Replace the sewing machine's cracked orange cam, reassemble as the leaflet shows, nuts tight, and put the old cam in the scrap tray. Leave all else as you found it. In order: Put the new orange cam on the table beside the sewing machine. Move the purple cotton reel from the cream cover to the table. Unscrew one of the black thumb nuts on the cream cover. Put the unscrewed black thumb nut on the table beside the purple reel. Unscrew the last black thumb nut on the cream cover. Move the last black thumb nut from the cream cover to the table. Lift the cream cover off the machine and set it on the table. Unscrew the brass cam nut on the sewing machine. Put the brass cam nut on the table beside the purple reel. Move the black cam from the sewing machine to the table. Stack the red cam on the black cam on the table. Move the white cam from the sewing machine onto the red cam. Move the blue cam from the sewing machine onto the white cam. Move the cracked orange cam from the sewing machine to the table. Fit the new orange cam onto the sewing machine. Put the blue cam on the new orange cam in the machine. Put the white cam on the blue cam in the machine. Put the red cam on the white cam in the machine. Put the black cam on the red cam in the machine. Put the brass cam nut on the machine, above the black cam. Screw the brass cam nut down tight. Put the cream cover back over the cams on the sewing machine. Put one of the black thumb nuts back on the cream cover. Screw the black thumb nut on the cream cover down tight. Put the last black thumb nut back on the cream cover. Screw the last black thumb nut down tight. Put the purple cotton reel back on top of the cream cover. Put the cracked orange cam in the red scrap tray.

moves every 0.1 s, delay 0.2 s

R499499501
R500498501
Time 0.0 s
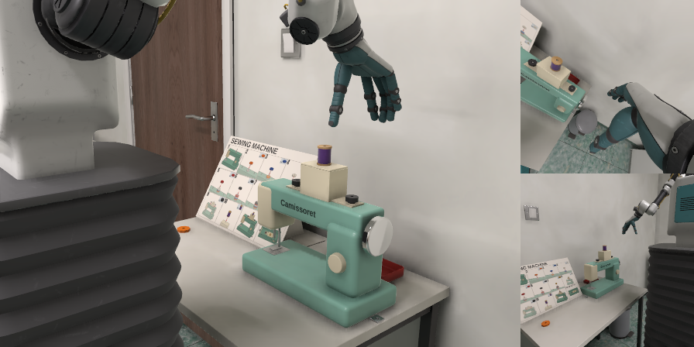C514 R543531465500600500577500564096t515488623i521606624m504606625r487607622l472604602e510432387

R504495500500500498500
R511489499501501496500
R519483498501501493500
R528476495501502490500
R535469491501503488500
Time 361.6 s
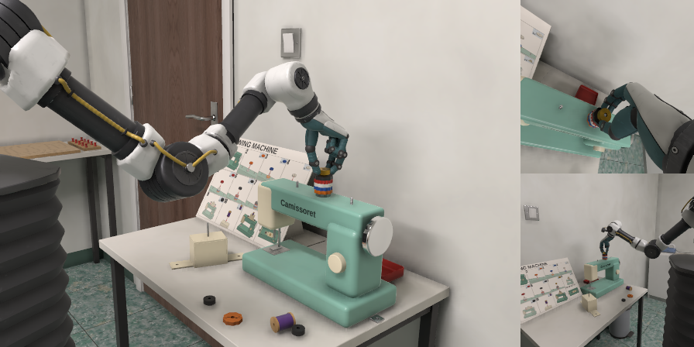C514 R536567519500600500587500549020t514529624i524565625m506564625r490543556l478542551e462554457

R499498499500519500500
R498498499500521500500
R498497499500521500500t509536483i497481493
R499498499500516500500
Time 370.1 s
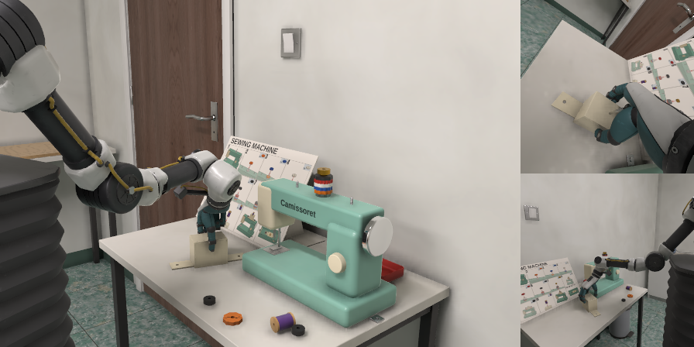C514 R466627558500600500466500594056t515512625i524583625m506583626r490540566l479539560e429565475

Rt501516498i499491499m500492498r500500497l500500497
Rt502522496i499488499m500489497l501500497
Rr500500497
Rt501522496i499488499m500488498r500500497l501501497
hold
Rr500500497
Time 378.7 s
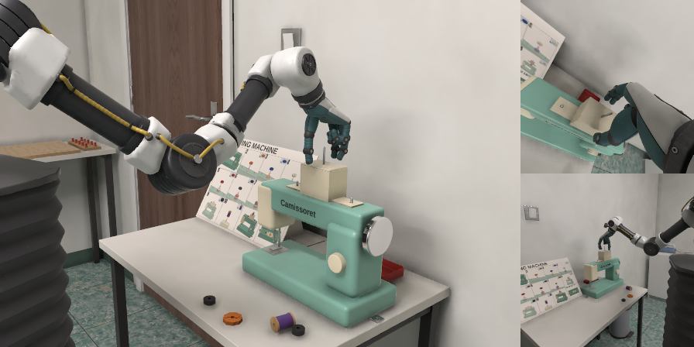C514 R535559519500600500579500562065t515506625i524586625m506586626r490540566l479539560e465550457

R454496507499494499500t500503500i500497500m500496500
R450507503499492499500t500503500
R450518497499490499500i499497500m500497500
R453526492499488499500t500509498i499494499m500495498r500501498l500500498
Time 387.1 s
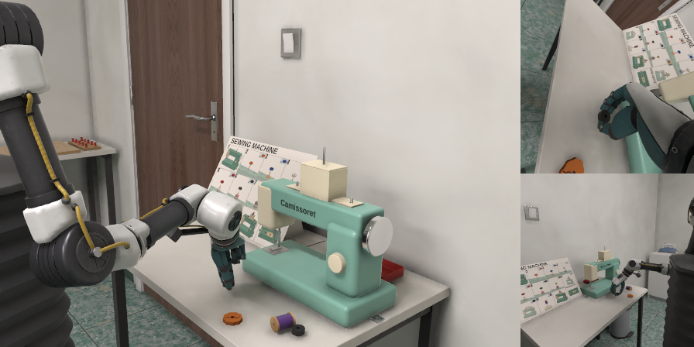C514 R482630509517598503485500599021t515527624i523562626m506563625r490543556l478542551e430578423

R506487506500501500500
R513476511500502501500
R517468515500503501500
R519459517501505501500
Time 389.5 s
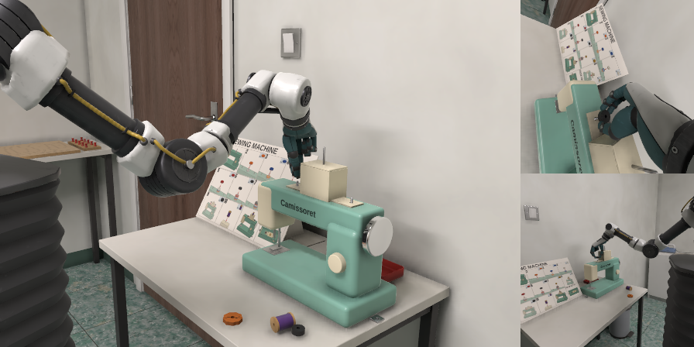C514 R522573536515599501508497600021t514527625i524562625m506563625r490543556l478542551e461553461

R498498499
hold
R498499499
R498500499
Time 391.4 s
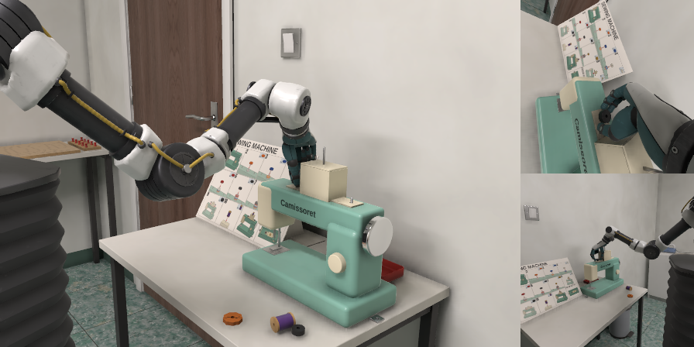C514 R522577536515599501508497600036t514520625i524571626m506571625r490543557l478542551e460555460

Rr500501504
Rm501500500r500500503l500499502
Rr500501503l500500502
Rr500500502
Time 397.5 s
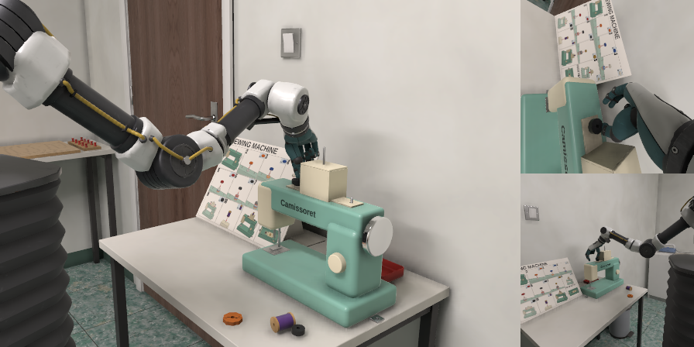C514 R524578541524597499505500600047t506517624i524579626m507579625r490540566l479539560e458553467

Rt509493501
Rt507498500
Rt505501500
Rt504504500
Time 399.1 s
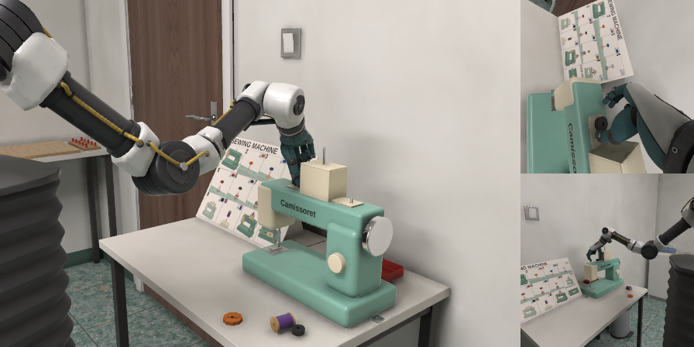C514 R522578540524597499505500600055t513509625i524579626m507579625r490540566l479539560e456554466

R496497515t502519498
R503498513t498517498
R508498509t496509498
R510499504t497494501
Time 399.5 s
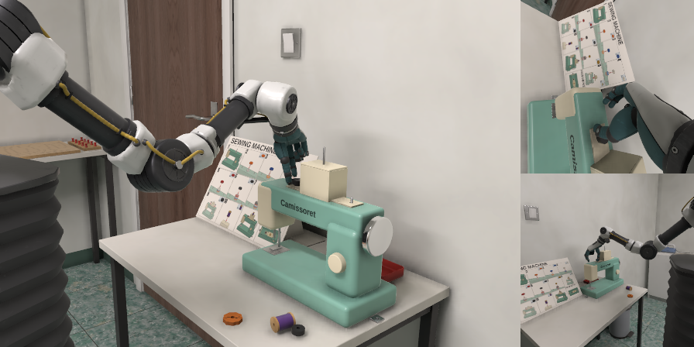C514 R520577546524597499505500600040t518524623i524579626m507579625r490540566l479539560e455553470

R510497499t497489501
R509497495t498489501
R507498491t498489501
R504499488t498487501
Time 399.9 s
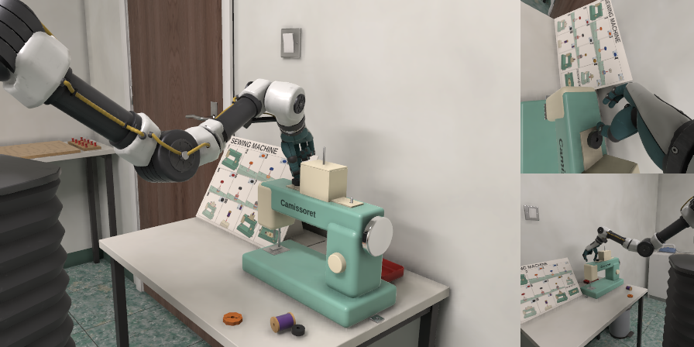C514 R524577547523597499505500600040t517524623i524579626m507579625r490540566l479539560e457550472

R500500485t498485501
R496501484t500482501
R490501486t503480501
R486501492t506484501
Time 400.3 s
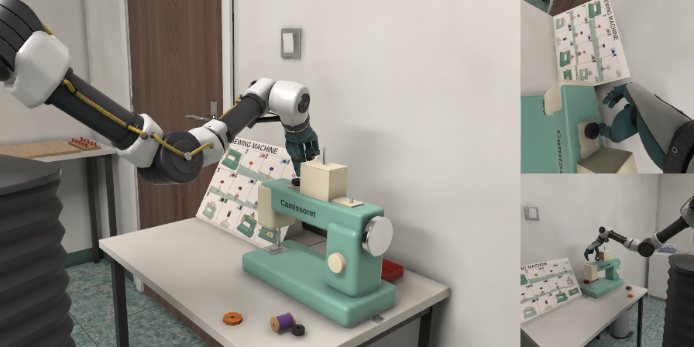C514 R526577543524597499505499600045t510519623i524579626m507579625r490540566l479539560e458551468

R485499499t507493500
R487499505t502505500
R490499508t500509500
R494499510t499510500
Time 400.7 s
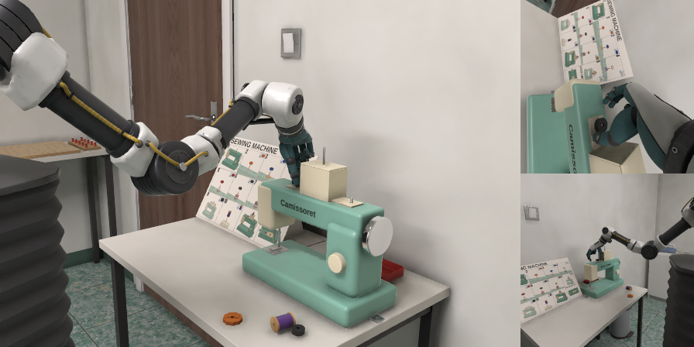C514 R521577541524597499505500600059t516505624i524579626m507579625r490540566l479539560e456555466

R498497511t499511500
R502497512t498514500
R507498511t496516500
R511498507t493517500
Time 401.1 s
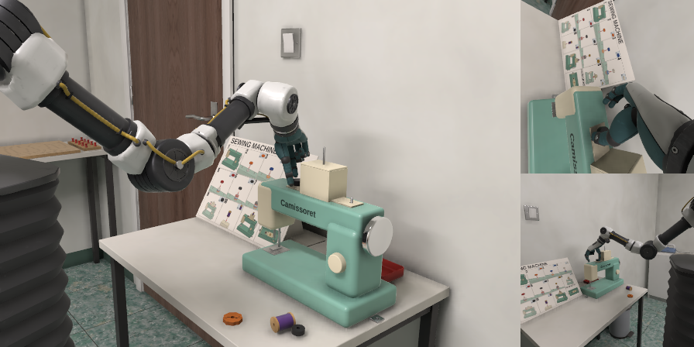C514 R519578545523597498506500600059t521505624i524579626m507579625r490540566l479539560e454553470

R514498501t489514499
R514498495t488507499
R510498490t493500499
R504497488t496496500
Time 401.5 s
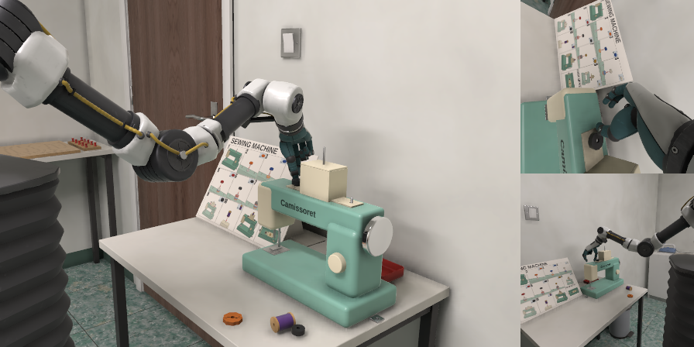C514 R524578547523597499506500600040t513524624i524579626m507579625r490540566l479539560e457550472

R498498488t501492501
R494498489t503490501
R491499491t506489501
R492499494t508489501
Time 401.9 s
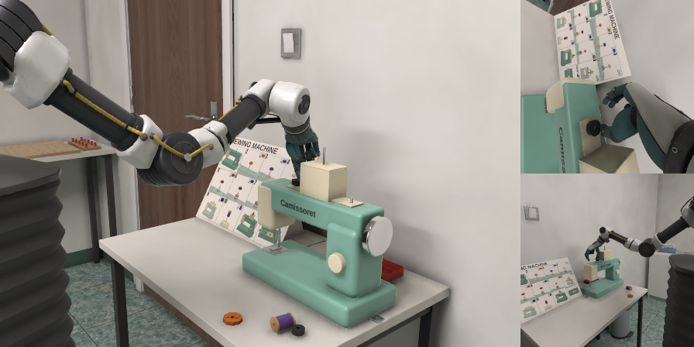C514 R525577542524597499505500600044t507520623i524579626m507579625r490540566l479539560e458551468

Rt511492501
Rt511496501
Rt509500500
Rt507502500
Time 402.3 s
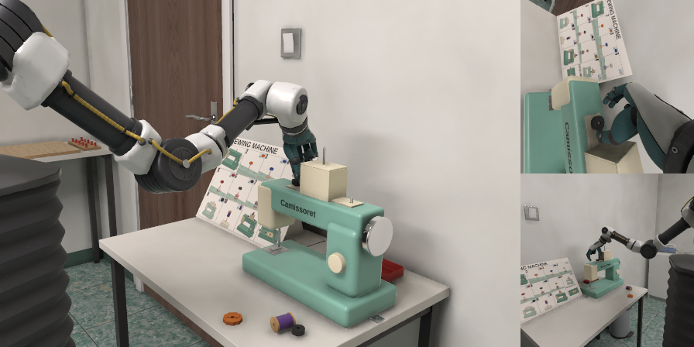C514 R524577540524597499505500600055t514509624i524579626m507579625r490540566l479539560e458553466

R495499501t504505500
R490498500t503506500
R487498502t502508500
R487497506t502509500
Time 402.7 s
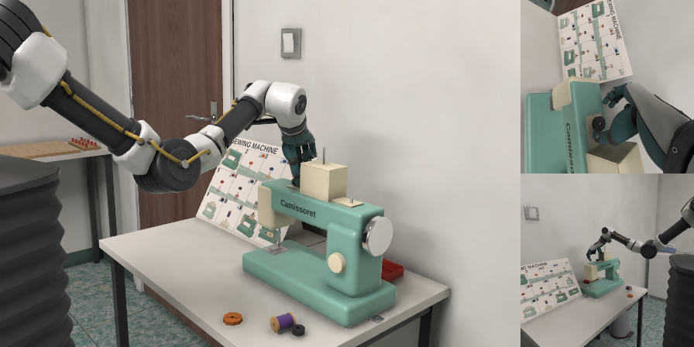C514 R523578540524597499505500600056t518508624i524579626m507579625r490540566l479539560e457554466

R490498510t500509500
R494498514t499510500
R500498514t497508500
R506498512t495507500
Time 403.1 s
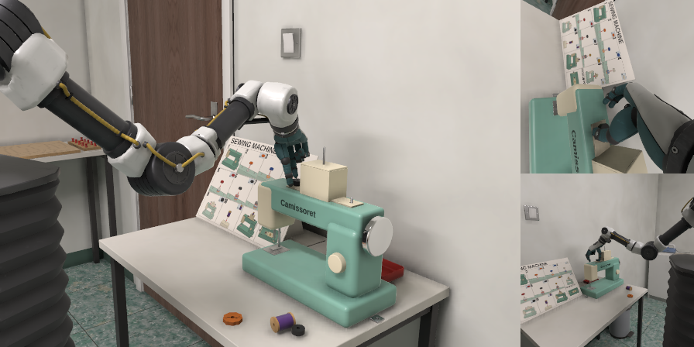C514 R519578544524597499505500600051t521513625i524579626m507579625r490540566l479539560e454554468

R510498507t494504500
R512497502t493501500
R512498497t495498500
R511498493t495495500
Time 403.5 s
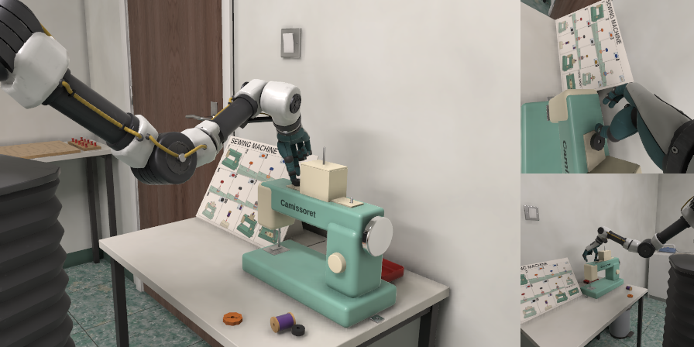C514 R522578548523597499505500600042t517522624i524579626m507579625r490540566l479539560e456550472

R508499489t497493500
R503499486t499492500
R497499485t501491500
R491499487t502492500
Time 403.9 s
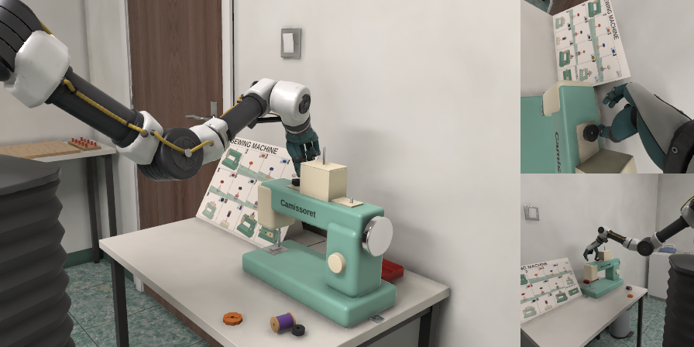C514 R527577544524597499505500600045t511519624i524579626m507579625r490540566l479539560e458550470

R486498492t504495500
R484498496t504497500
R484498502t505500500
R486498507t504502500
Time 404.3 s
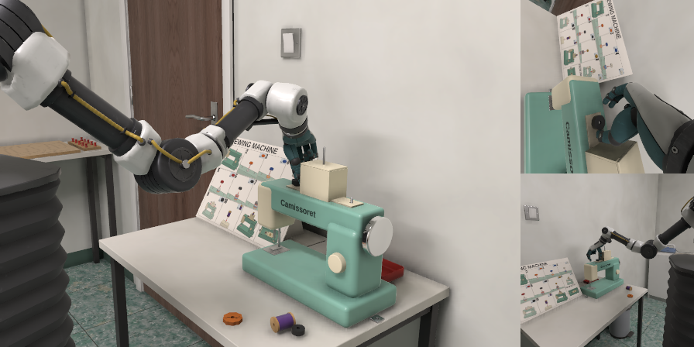C514 R523578540524597499505500600055t512509624i524579626m507579625r490540566l479539560e457554465

R490498511t503504500
R495498514t502506500
R501497514t501508501
R506497513t498509500
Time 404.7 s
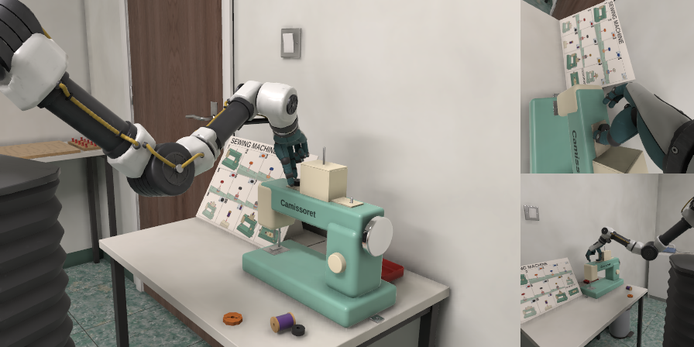C514 R519578544524597499505500600056t518508624i524579626m507579625r490540566l479539560e454555468

R511498509t496509500
R514498503500500499500t493507500
R515498496t493504500
R513498491t494499500
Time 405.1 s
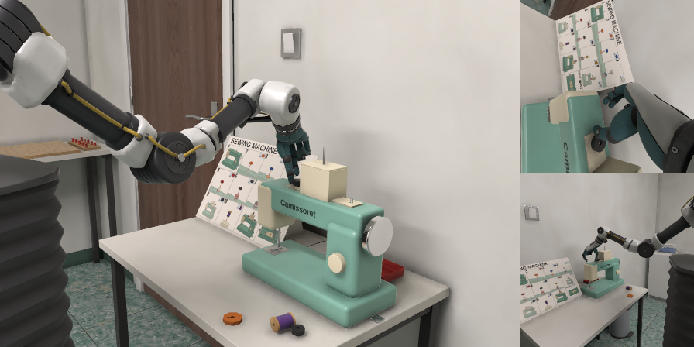C514 R522578548523597499505500600045t519519624i524579626m507579625r490540566l479539560e456550473

R508498487t496496500
R502498485t498494500
R497499485t500492500
R492499487t502491501
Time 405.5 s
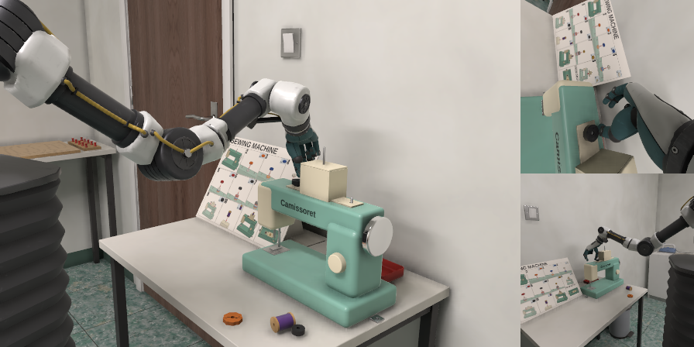C514 R527577544524597499505500600043t511521624i524579626m507579625r490540566l479539560e458550470

R487499491t504491501
R483499495t506493501
R483498501t507497500
R485497507t506501500
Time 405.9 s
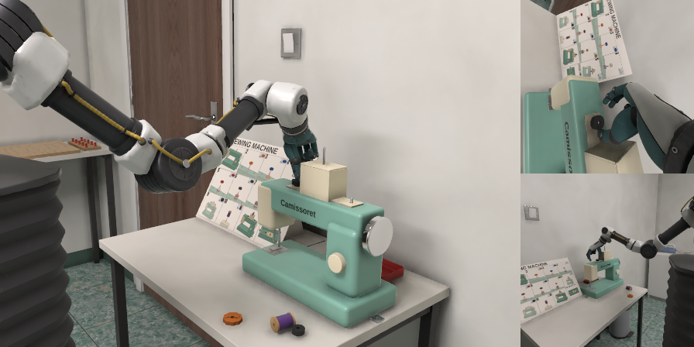C514 R523578540524597499505500600054t511510624i524579626m507579625r490540566l479539560e457554465

R490498512t504503500
R495499514t502505500
R501498514t500506500
R506498512t498508500
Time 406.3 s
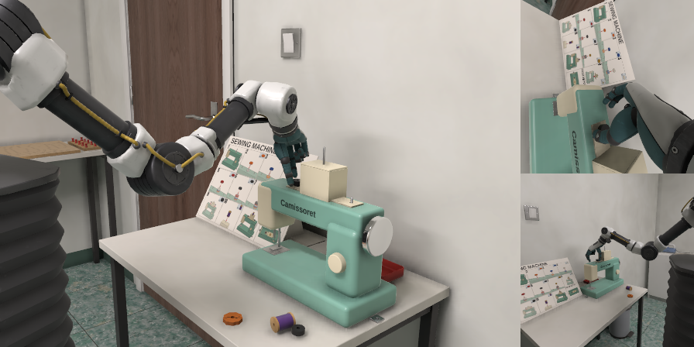C514 R519578544524597499506500600056t519508624i524579626m507579625r490540566l479539560e454555468

R511498508t496508500
R514498503t493506500
R515498497t491503500
R513498491t492499500
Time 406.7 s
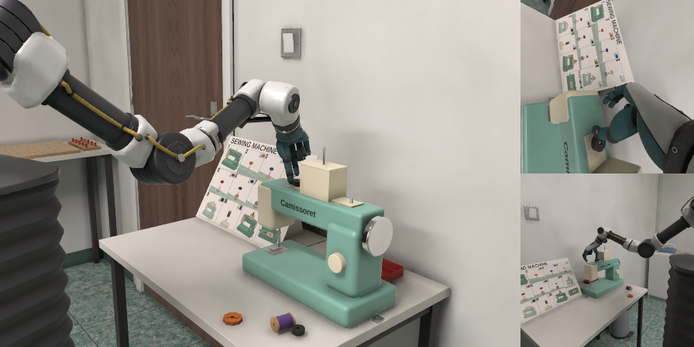C514 R522578548524597499506500600046t520518624i524579626m507579625r490540566l479539560e455550473

R509498486t494496500
R503498484t497494500
R497498484t500493500
R492499487t502494500
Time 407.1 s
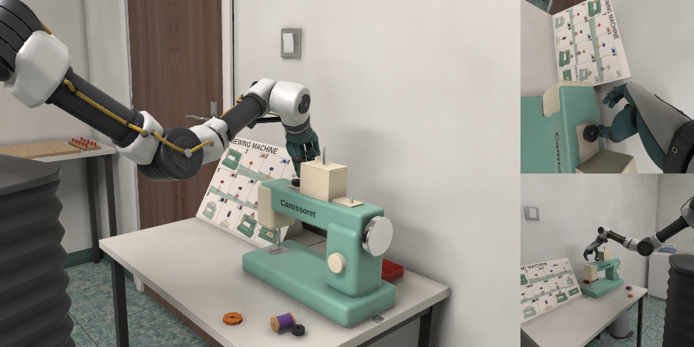C514 R527578544524597499505500600045t511519624i524579626m507579625r490540566l479539560e458550470

R489498489t504494500
R490497489t505496500
R492497488t505498500
R494497488t503501500
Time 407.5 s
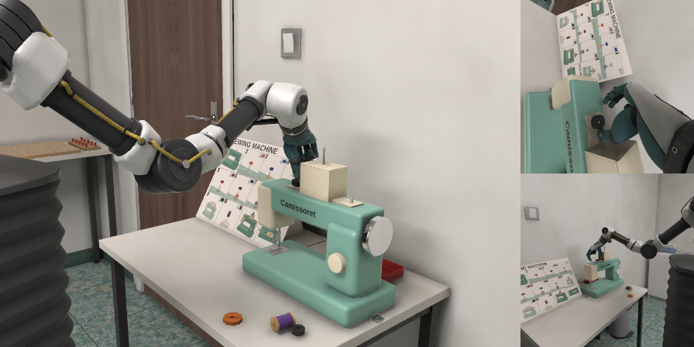C514 R524577539524597499505500600052t513512624i524579626m507579625r490540566l479539560e458554464

R495497491t501502500
Rt500503500
R499498498
hold
